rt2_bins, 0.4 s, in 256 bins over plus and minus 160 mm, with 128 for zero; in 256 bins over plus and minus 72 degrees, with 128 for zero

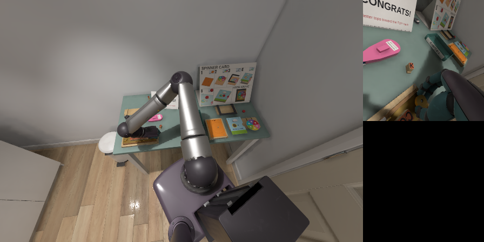R 426 66 42, 1 0 -100, -3 -100 0, 17, tips 14 30 124, 24 62 125, 5 61 125, -10 43 56, -22 42 51. Base. Head -32 56. Camera 3 116 790, 47 -30 -83, -53 -85 0

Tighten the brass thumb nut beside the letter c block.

0 128 128 128 128 128 39 249 128 128 128 128 128 128 128 128 128 128 128 128 128 128 128 128 128 128 128 128
